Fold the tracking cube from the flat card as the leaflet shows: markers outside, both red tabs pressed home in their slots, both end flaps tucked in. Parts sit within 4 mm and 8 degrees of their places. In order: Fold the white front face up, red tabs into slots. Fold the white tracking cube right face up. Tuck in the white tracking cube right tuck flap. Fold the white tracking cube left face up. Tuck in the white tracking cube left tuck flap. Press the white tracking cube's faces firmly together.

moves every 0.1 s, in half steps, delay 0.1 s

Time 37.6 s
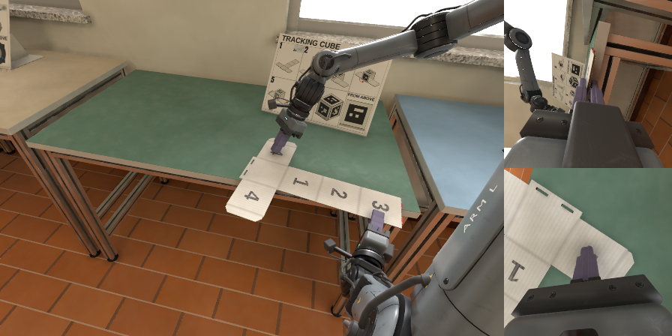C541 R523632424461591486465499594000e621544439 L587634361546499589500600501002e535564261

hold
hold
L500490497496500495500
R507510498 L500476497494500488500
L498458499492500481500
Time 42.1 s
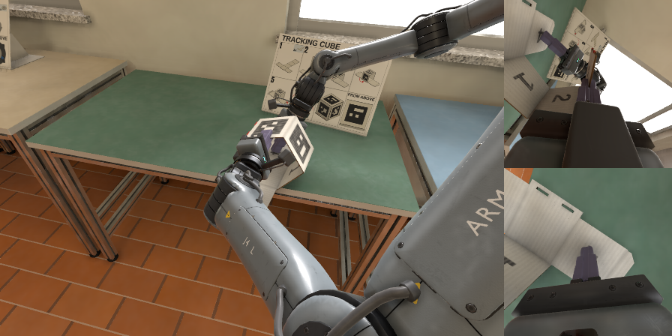C541 R523632424461591486465500594000e621545439 L511596392531504595456412518002e520558263

L475534509481496452500
L475534509481498452500
L475536509480498454500
L479538507480498451500
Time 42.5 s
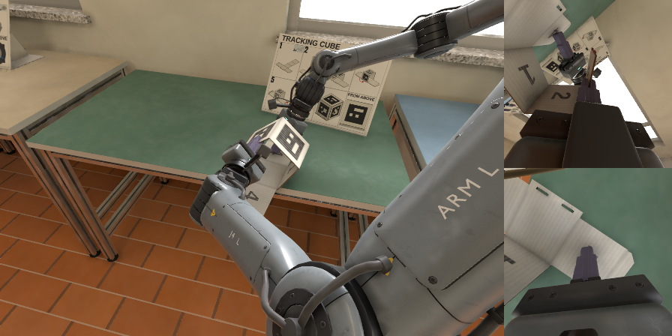C541 R523632424461591486465500594000e621545439 L505604394533507594428437530002e519560271

L481538505480498451500e504514546
L484536505480498451500e509516553
L488534503480498451500e505516555
L490532503482498455500e504512554
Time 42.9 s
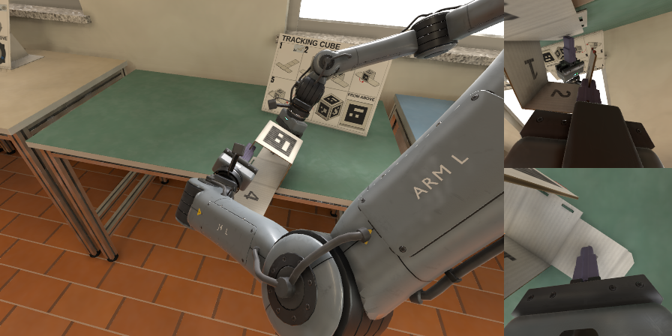C541 R523632424461591486465500594000e621544438 L502612396536508593411473537002e520563283

L492528501484498459500e502508552
L496518499486498469500e501504541
L498512499492498481500e502502530
L500514497496498489500e499502524
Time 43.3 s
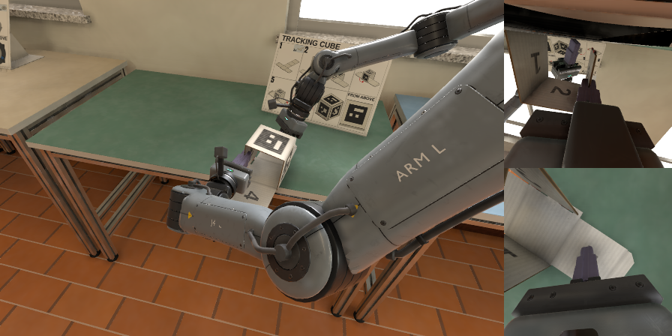C541 R523632424461591486465500594000e621544438 L501616396538509592407498538002e520564292

L498518499e496498522
L498516499e492498519
L496510499e494498518
L493506499e491498515
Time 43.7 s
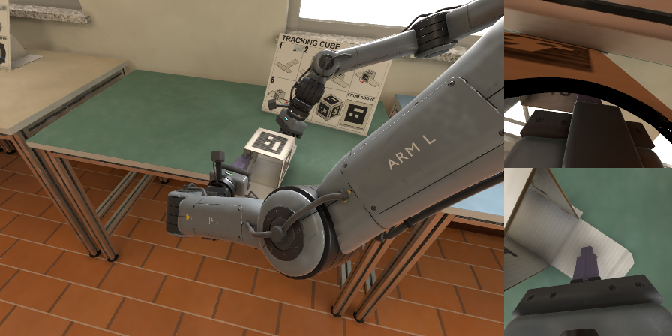C541 R523632424461591486465500594000e621544438 L500618396538508592408501538002e518563297

L489506501e488494516
L488506503e486492515
L486506505e486492515
L490502503e490496510
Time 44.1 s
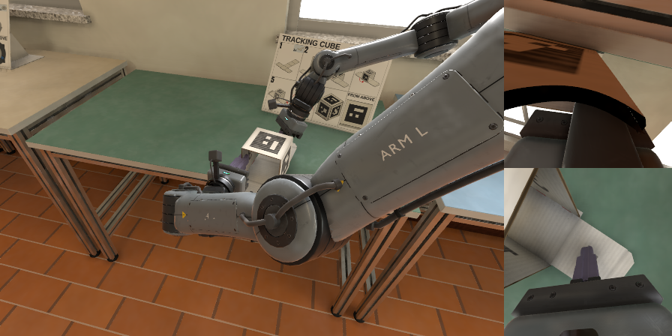C541 R523632424461591486465499594000e621544438 L499619397538508592408502538002e516561300

L490498503e496500502
Le500502497
L492498501
L493498499
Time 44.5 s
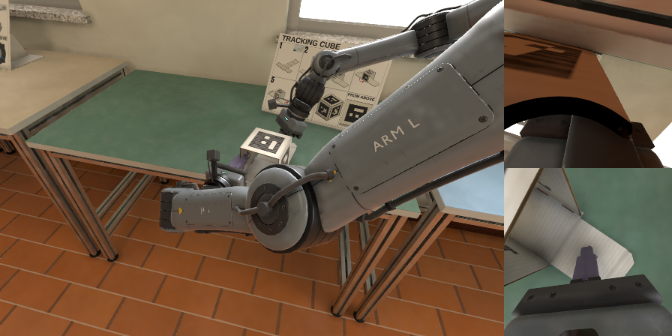C541 R523632424461591486465499594000e621544438 L498619397539509592408502539002e515560301

hold
L497500498
L500502497
L504506495
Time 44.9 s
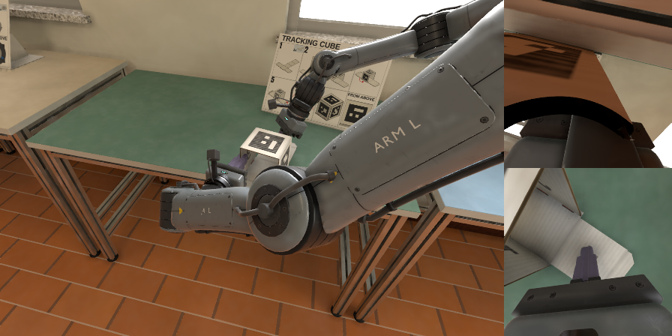C541 R523632424461591486465499594000e621544438 L498619397538509592408502538002e516561300

L505506496
hold
L504506498
hold
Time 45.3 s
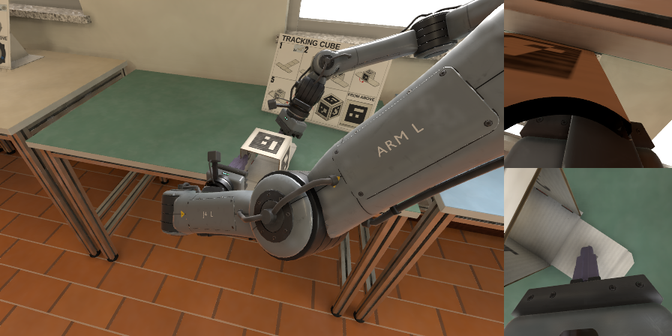C541 R523632424461591486465500594000e621544438 L499619397538508592407502538002e516561300

hold
L505504496
L505502496499500504520
L505500496
L504502498500500503500
hold
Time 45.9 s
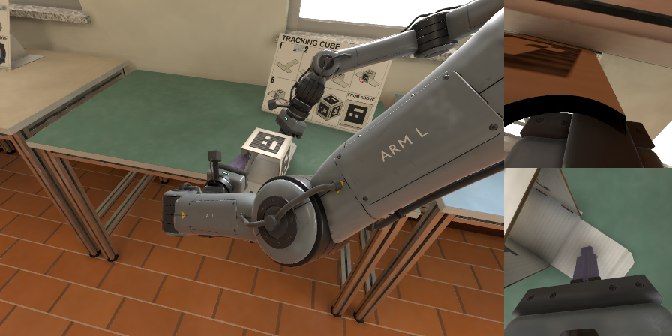C541 R523632424461591486465500594000e621544438 L499619396538509592407501538010e517562298

hold
hold
R507508501 L500500497
R503502502 L497498488
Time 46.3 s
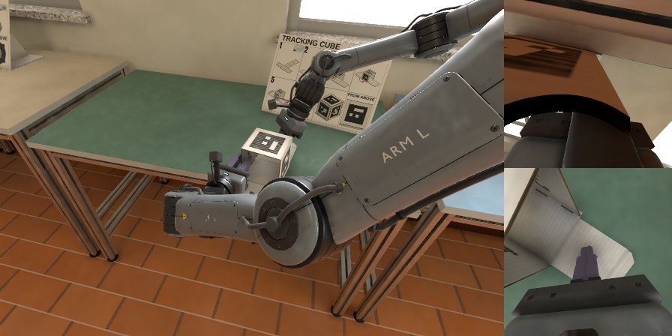C541 R523632424461591486465500594000e621544438 L499619396538509592407500538022e517562298

R502490504 L492498474
R506468505 L485496458
R508450506 L481490452502500501504
R502456501 L494478465505494509500
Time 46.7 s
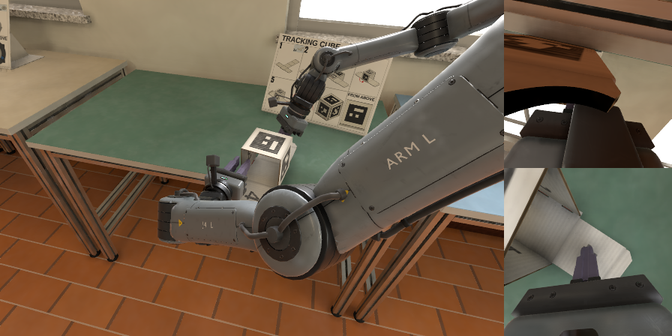C541 R524626425462591486465500594000e623542441 L496617388538509592407499538022e517562292

R494468498500498500500 L509468479508486519500
R491472493499496502500 L522460479511476531500
R487472495 L521452476512470543500
R481464495499496502500 L523452470512464550500
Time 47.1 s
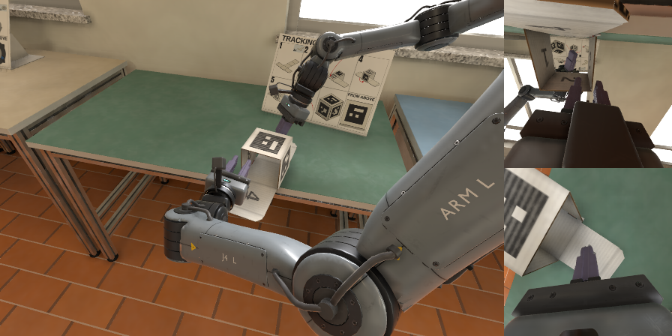C541 R523619424461591485463500593000e622540443 L499610384523509597405480525026e539570274

R471450492498494503500e480488500 L526458467510460556500e651512440
R465442490498494503500 L530472465504458559500
R461444488498492503500 L531490463500456561500
R454446487498492506500 L530508462495456562500
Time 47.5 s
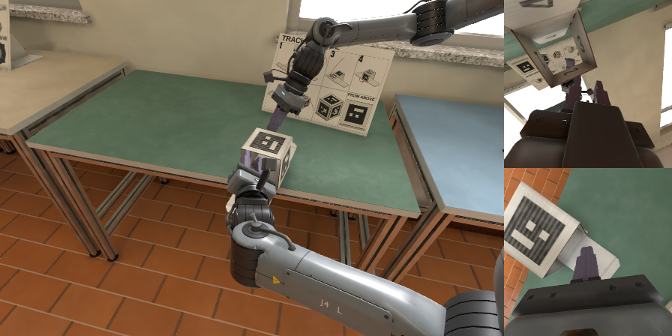C541 R515607421460590481458500591000e616536443 L506603375485507599424435493026e571570263

R453452486498492506500 L531526461490456561500
R455462486498492506500 L534546460484454559500
R463476489498492503500 L534564460479454557500
R471486492498494503500 L534580460474456553500
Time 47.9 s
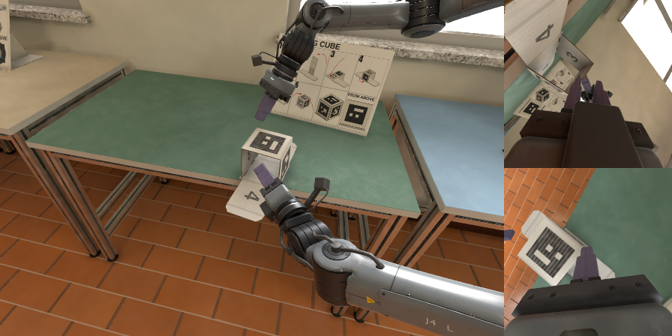C541 R506599419457588478454500589000e608531441 L512610367454504589460410483026e595564265

R471490492499496504500 L531594461470456548500
R479496494500496503500 L526588467473462537500
R490500497 L519566479480474525500
L510540487487486513500
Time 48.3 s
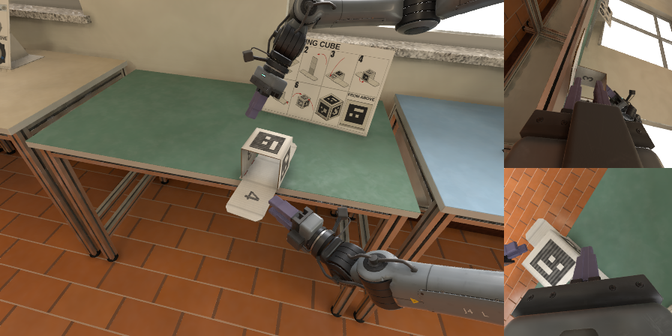C541 R501597417457587475450500587000e604530439 L518630358428500569498400498026e601564275

L504518495
L501504498499498502500
hold
L499500502
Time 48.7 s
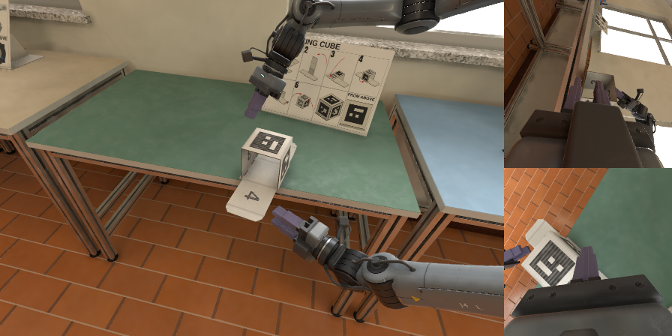C541 R501597417457587475450500587000e604530439 L519632357426500567501400500026e601565276

hold
hold
L492502507
L486502515e485508503
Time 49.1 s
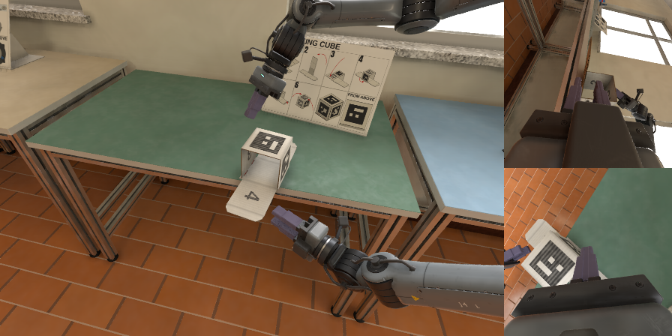C541 R501597417457587475450500587000e604530439 L518633358426500567500400500026e600565277

L474504523500498500500e477514507
L469506527e475516519
L473506525501498498500e481512521
L482504516
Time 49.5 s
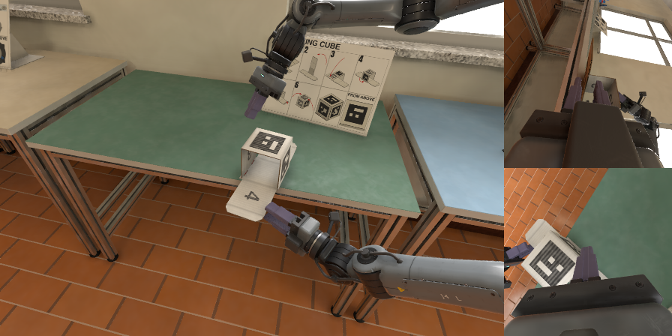C541 R501597417456587476450500587000e604530439 L512634363425499566500400499026e595568280

L492502507498498499500
hold
L500500500
L500500500500500500474
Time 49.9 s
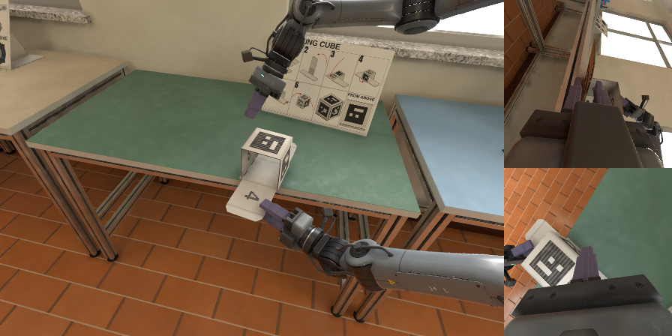C541 R501597417456587476450500587000e604530439 L511634364424500565500400500026e595569281

hold
hold
hold
hold
hold
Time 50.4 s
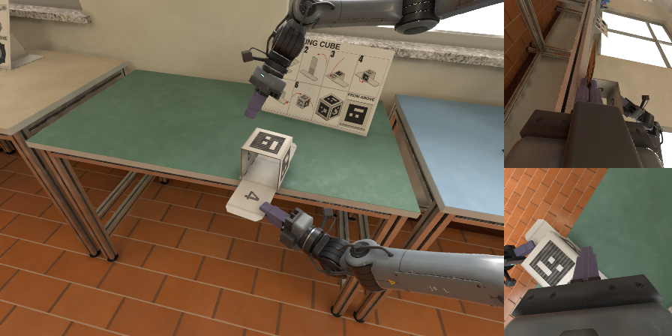C541 R501597417457587476450500587000e604530439 L511634364424500565500400500002e595569281

hold
hold
L496494502495504504500
L490488503487510507500
L485482503476516512500
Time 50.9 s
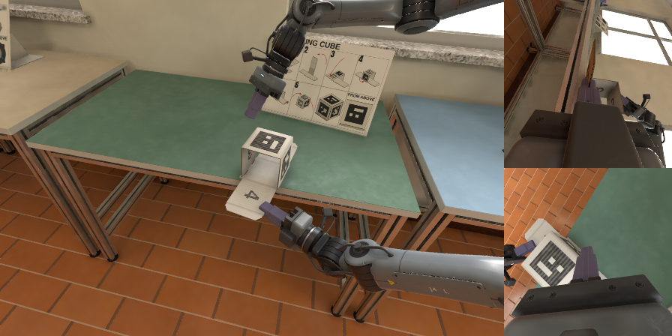C541 R501597417457587476450500587000e604530439 L510632365428502569504400507002e594569278

L481476508468522515500
L480474512465526519500
L479474517466528521500
L481476521467530523500
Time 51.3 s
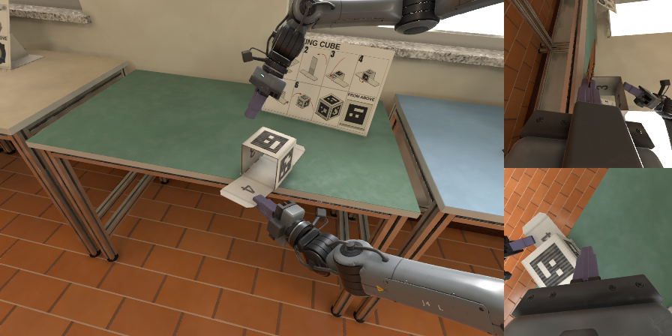C541 R501597417456587475450500587000e604530439 L506627367439511579519406528002e586568267

L483478522470530522500
L483478525472532523500
L486480527473534525500
L488482529476534524500
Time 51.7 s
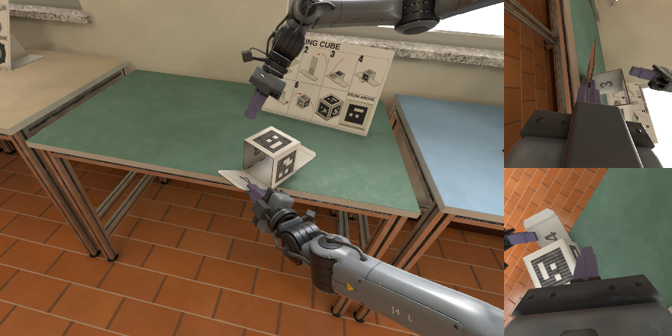C541 R501597417456587476450500587000e604530439 L502621374460520589547421540002e571568259

L488484531479534524500
L490486533482536526500
L494486533485538526500
L497488533487538523500
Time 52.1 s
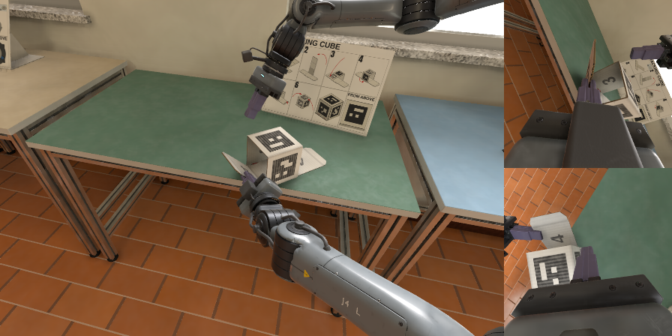C541 R501597417456587476451500587000e604530439 L500618380478525594569436534002e553567257

L499490534490540523500
L502492537492540524500
L503492535494540523500
L506494535497542520500
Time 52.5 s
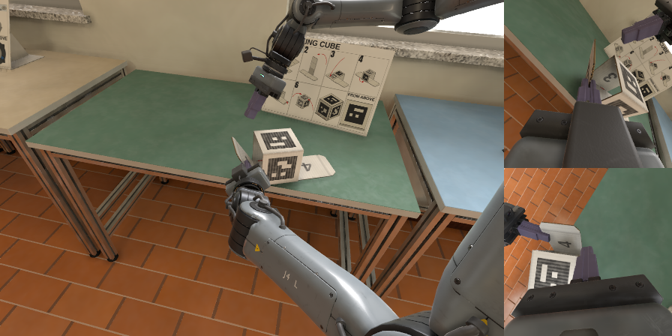C541 R501597417456587476451500587000e604530439 L500616388502529596586451513002e534564262

L507494536498544519500
L509494537498546519500
L510496536499546517500
L513498535502546517500
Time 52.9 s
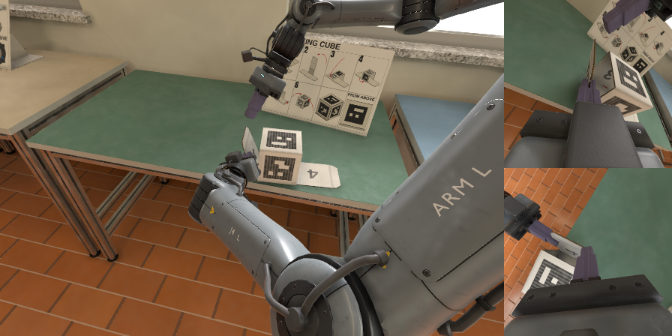C541 R501597417456587476451500587000e604530439 L503615397534531589591465478002e517560275

L516498535503548515500
L519498535503548510500
L517498534503544510500
L513498525501534508500
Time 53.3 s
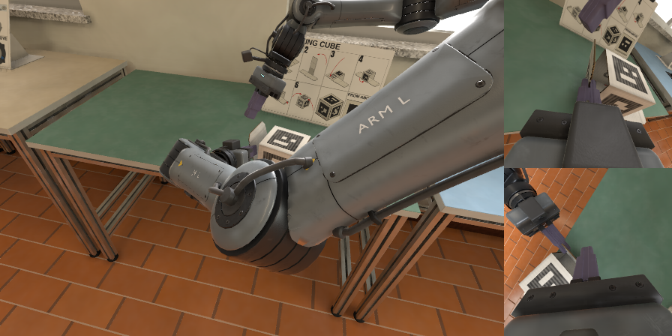C541 R501597417456587476451500587000e604530439 L506615404557532576582473449002e504551298

L509500515501522506500
L506502505500510503500
hold
hold
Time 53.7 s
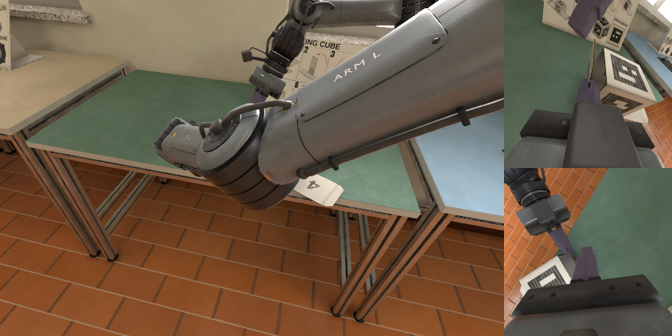C541 R501597417456587476450500587000e604530439 L507615406564533570577475441002e501547308

L500500500
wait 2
R505512496
R509524495
R515528491
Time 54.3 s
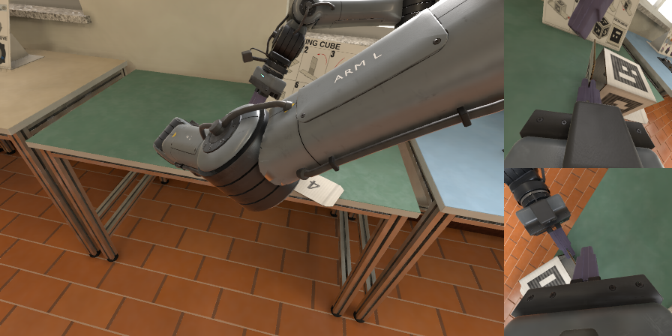C541 R501599417456587476450500587000e605532439 L507614406564533570577475441002e501547308

R516524489
R517516488
R519510485
R522508484
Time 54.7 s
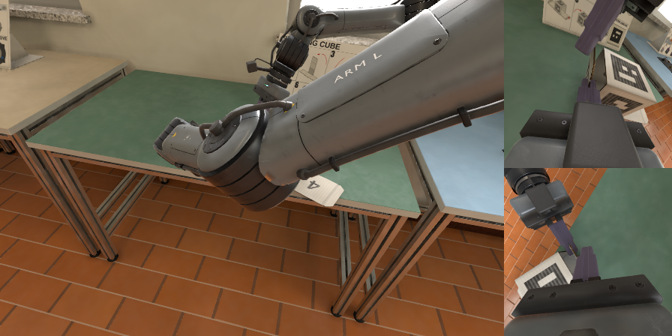C541 R505603414456587476451500587000e609535439 L507615406564533570577475441002e501547307

R524508483
R522512484
R518512486
R513516490 L496500502
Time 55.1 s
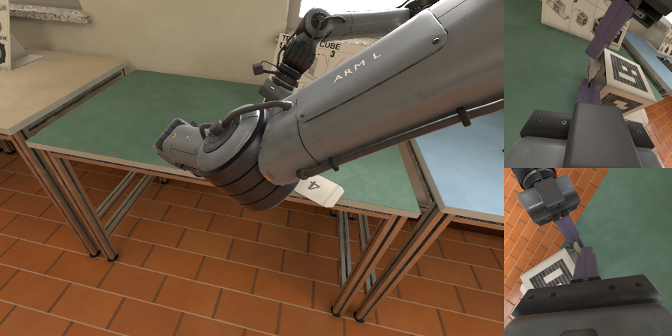C541 R508603412455586476451499587000e612536440 L508615406564532569577475441002e501548307

R508518493
R503520500
R499520502
R498516503
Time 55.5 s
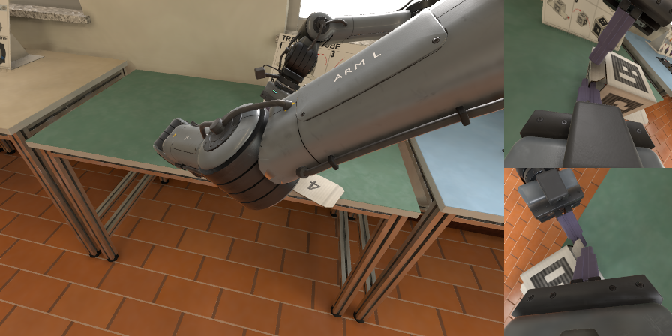C541 R509606411456586475450500587000e612537440 L507615406564532570577474441002e501547308

hold
hold
hold
R507510498 L505498496505502509500
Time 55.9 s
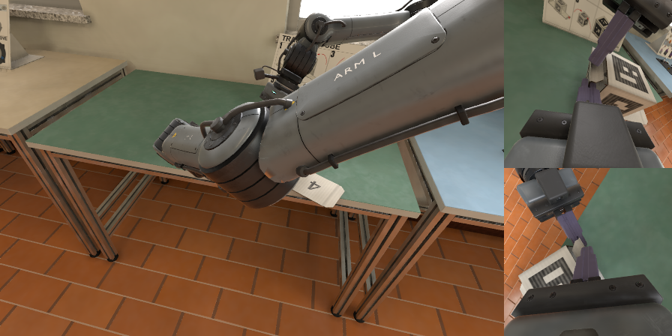C541 R509606411456586475450500587000e612537440 L507615406564532570577473442002e501547308

R515510491 L508496493509502515500
R516510489 L508496493509500515500
R513510493 L506496495507500511510
L502498497502500507508
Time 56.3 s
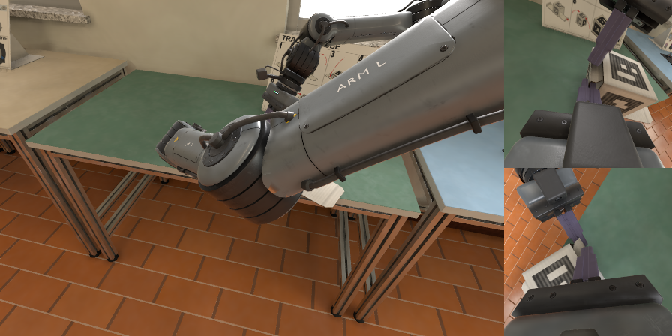C541 R511605410456586475450499587000e614538441 L509614405562533571578482440002e502549302

hold
R504512498
hold
hold
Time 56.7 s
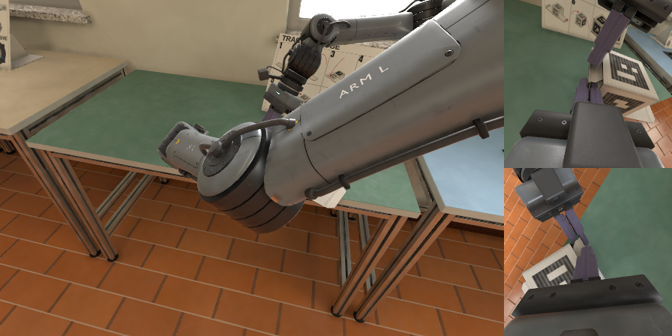C541 R511606410456586476451499587000e614538441 L509614405562534571578484440010e502549301

R505510496 L500502497
R506510495 L487496487
R508508493 L476490476
R508508493 L470486467
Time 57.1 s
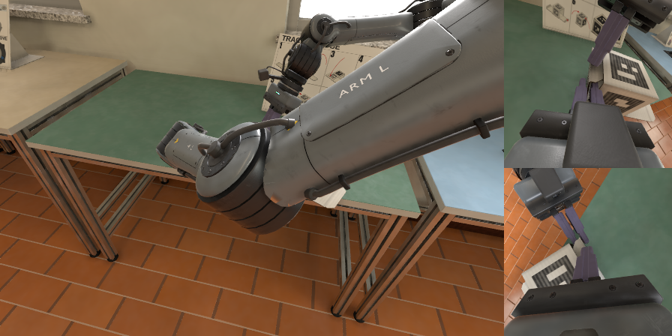C541 R511606409456586476451499587000e615538441 L506613403561534571578484440010e501548300

R509508495 L470486467502500501490
R509508495 L475492486505500506500
L484498508510500510500
R508508496 L496506525512500514500
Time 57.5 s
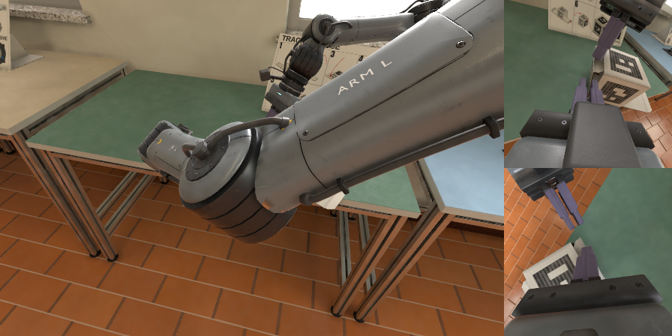C541 R512605409456586476451499587000e615538441 L500611400560534573579490439000e499546297

R508508496 L504510534512500517500
R508508496 L521514532
L531514522
R500496500 L528510509
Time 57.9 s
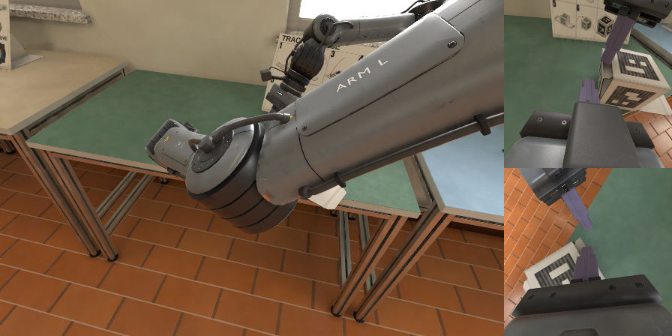C541 R513605408456586476451499587000e616538441 L504613406557534574579500439000e501548300

R499486502 L517504498
R516484492 L505502494
R536490480e531514506 L500498497502500501500
R531508483
